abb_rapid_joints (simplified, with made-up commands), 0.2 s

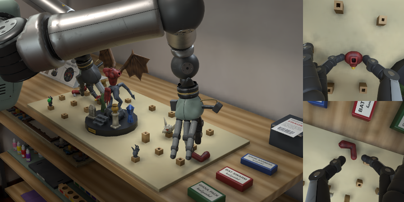R joints 115 47 -132 106 -69 2 -58, 522 -346 69, 6 -15 -99, -93 -38 0, 34, tips 0 -26 145, 23 103 129, 0 25 147, -23 101 131. L joints 106 36 -125 112 -56 -17 -107, 558 185 40, 35 0 -94, 0 -100 0, 37, tips 0 28 144, 23 -88 140, 0 -26 146, -23 -89 139. Torso joints 711. Base. Camera -264 -1044 638, 61 69 -39, 75 -66 0
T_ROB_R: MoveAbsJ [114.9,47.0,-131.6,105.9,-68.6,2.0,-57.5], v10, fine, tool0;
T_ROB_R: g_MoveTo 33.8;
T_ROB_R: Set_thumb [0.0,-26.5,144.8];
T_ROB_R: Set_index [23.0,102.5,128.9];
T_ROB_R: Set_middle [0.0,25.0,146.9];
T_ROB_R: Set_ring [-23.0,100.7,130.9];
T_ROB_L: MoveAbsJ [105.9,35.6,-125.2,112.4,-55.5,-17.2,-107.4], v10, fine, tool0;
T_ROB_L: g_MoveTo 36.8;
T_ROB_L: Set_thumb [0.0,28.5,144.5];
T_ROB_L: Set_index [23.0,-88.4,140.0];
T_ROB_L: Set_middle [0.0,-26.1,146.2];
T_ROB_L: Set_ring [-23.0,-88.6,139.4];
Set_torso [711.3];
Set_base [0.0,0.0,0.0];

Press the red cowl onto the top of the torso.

T_ROB_R: MoveAbsJ [114.9,47.0,-131.6,106.0,-68.6,2.0,-57.5], v10, fine, tool0;
T_ROB_R: g_MoveTo 33.9;
T_ROB_R: Set_thumb [0.0,-26.4,144.7];
T_ROB_R: Set_index [23.0,102.3,129.1];
T_ROB_R: Set_middle [0.0,24.9,147.0];
T_ROB_R: Set_ring [-23.0,103.4,128.3];
T_ROB_L: MoveAbsJ [107.2,36.1,-124.7,113.2,-56.6,-16.3,-106.9], v60, fine, tool0;
T_ROB_L: g_MoveTo 22.4;
T_ROB_L: Set_thumb [0.0,13.7,139.9];
T_ROB_L: Set_index [23.0,-83.6,142.4];
T_ROB_L: Set_middle [0.0,-3.8,138.4];
T_ROB_L: Set_ring [-23.0,-81.8,143.3];
